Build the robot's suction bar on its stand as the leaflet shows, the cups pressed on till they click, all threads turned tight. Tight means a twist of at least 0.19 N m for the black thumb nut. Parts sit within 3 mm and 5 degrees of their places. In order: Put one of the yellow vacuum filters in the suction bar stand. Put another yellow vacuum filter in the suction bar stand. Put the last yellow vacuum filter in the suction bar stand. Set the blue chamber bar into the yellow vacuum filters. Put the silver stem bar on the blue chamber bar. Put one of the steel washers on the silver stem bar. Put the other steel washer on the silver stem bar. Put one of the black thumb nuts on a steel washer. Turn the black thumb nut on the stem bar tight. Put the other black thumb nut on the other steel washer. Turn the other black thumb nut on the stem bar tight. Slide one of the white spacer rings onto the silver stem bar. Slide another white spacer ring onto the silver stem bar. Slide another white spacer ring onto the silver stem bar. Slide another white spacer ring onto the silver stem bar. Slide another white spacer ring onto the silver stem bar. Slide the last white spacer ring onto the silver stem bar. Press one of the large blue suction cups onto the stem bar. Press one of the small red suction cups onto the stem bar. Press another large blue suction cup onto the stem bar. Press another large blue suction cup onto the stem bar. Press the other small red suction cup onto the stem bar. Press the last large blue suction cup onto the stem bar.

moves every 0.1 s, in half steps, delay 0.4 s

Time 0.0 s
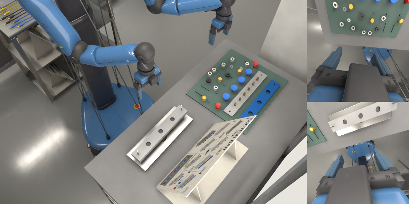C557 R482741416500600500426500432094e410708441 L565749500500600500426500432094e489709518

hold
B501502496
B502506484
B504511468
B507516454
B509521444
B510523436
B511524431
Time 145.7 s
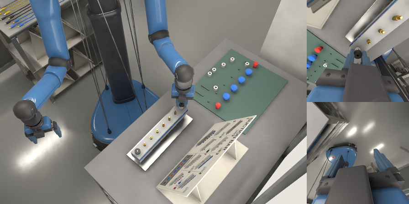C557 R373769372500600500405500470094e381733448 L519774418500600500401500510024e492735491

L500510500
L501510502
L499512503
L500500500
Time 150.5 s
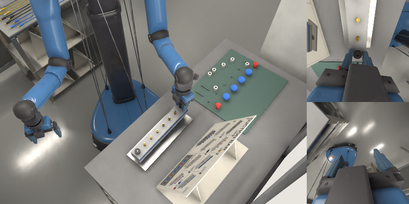C557 R373769372500600500405500470094e381733448 L519777418500600500423500564033e492735491

L501500502500396500500
L500500500500396500500
L500500500500398500500
L500498500500398500500
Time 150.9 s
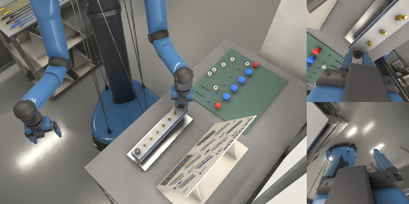C557 R373769372500600500405500470094e381733448 L519777418500600500400500492033e492735492

L500498500500396500500
L500500500500396500500
L500500500500396500500
L500500500500396500500
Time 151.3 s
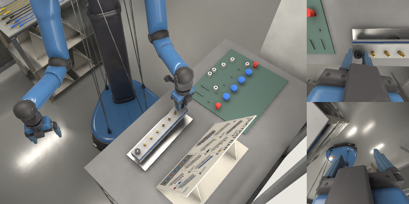C557 R373769372500600500405500470094e381733448 L519777418500600501436500424033e492735491

L500500500500398500500
L500500500499398498500
L500498500499396498500
L498498501500396500500
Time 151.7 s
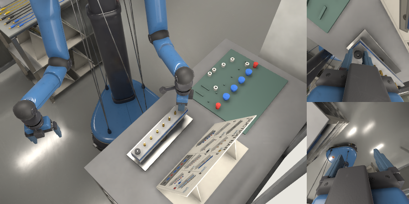C557 R373769372500600500405500470094e381733448 L519777418500600501509501400033e492735491

L500500500498396501500
L500500500500396500500
L501500502500400500500
L500500500500420500500
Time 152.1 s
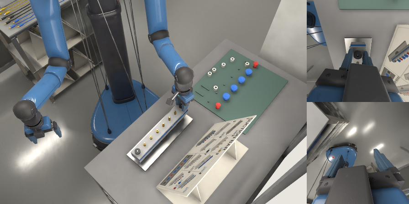C557 R373769372500600500405500470094e381733448 L519777418500600500577500436033e492735491

L500500500500442500500
L500498500500468500500
hold
hold
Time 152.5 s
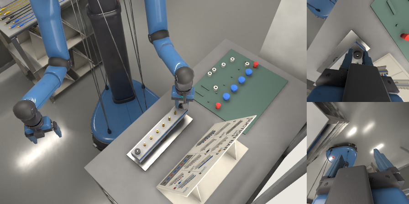C557 R373769372500600500405500470094e381733448 L519777418500600500600500496033e492735492

L500500500500502500488
hold
hold
hold
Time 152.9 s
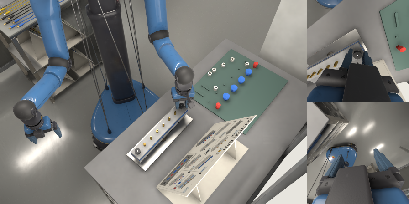C557 R373769372500600500405500470094e381733448 L519777418500600500599500516033e492735492

L500500500500502500500
L500500500500522500495
L500500500500546500500
L500500500500572500500
L500500500500592500500
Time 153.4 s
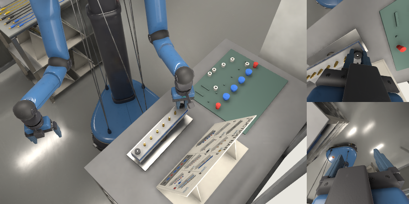C557 R373769372500600500405500470094e381733448 L519777418500600500599500515025e492735491

L500500500500602500500
L498500501500604500500
L498500501500602500500
L498500501500602500500
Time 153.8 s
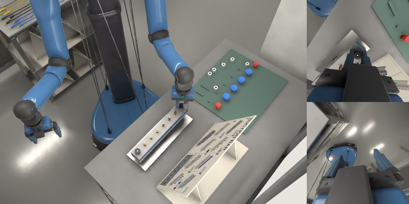C557 R373769372500600500405500470094e382733448 L519777418500600500599500483025e492735491

L498500501500604500500
L499500503500604500500
L499500503500604500500
L499500503500604500500
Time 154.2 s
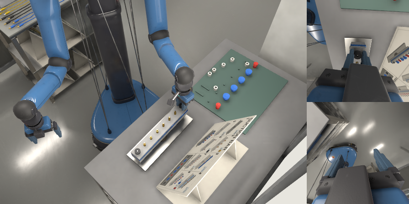C557 R373769372500600500405500470094e382733448 L519777418500600500551500414025e492735491

L497500504500604500500
L497500504501604502500
L497500504501604502500
L497500504500604500500
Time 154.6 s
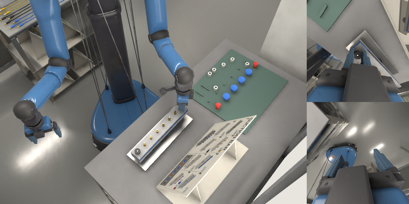C557 R373769372500600500405500470094e381733448 L519777418500600500484500401025e492735491

L497500504500604500500
L500500504502604499500
L500500504502602499500
L500500504502602499500
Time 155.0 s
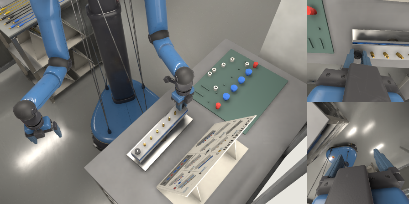C557 R373769372500600500405500470094e381733448 L519777418500600500419500442025e492735491

L500500504502604499500
L500500504502604499500
L500500504500602500500
L500500504500602500500
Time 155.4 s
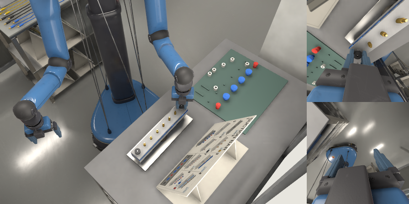C557 R373769372500600500405500470094e381733448 L519777418500600500403500526025e492735492

L502500504502604499500
L502500504502604499500
L502500504500604500500
L502500504500604500500
